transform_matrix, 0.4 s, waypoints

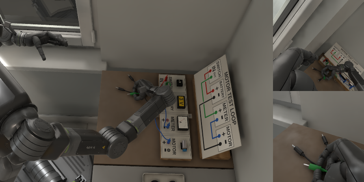R 501 -147 -1, -43 33 -84, 61 80 0, 0, tips 18 34 106, 19 56 108, 7 44 65, -10 42 58, -21 41 52. L 310 166 190, 7 -99 -15, -100 -7 -6, 96, tips 15 12 123, 21 -106 124, 4 -106 125, -13 -107 122, -28 -104 102. Base. Camera -4 -612 1202, 38 34 -86, 73 -68 6
right matrix: -0.668 0.606 -0.433 0.501 0.506 0.796 0.333 -0.147 0.546 0.003 -0.838 -0.001; gripper: 0.000; thumb: 0.018 0.034 0.106; index: 0.019 0.056 0.108; middle: 0.007 0.044 0.065; ring: -0.010 0.042 0.058; little: -0.021 0.041 0.052
left matrix: -0.050 -0.996 0.075 0.310 -0.152 -0.066 -0.986 0.166 0.987 -0.060 -0.148 0.190; gripper: 0.096; thumb: 0.015 0.012 0.123; index: 0.021 -0.106 0.124; middle: 0.004 -0.106 0.125; ring: -0.013 -0.107 0.122; little: -0.028 -0.104 0.102
base: 0.000 0.000 0.000

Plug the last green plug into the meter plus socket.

right matrix: -0.671 0.619 -0.408 0.500 0.530 0.785 0.320 -0.151 0.519 -0.002 -0.855 0.027; thumb: 0.019 0.041 0.103; index: 0.020 0.049 0.104; middle: 0.007 0.045 0.064; ring: -0.010 0.043 0.056; little: -0.021 0.042 0.052
left matrix: -0.052 -0.996 0.066 0.310 -0.161 -0.056 -0.985 0.166 0.986 -0.062 -0.158 0.190
